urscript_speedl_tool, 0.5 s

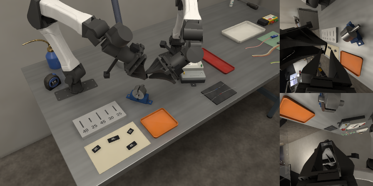R 15 557 669, 81 59 9, -11 1 99, 34. L 42 557 674, -80 53 -28, 54 84 6, 27. Camera 731, 1 70 71, 100 -1 0

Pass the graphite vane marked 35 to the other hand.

speedl(in_tool([0.000, 0.000, 0.000, 0.00, 0.00, 0.00]), a=5) # right
rq_move(150) # right
speedl(in_tool([-0.003, -0.007, 0.000, 0.04, 0.00, 0.01]), a=5) # left
rq_move(165) # left
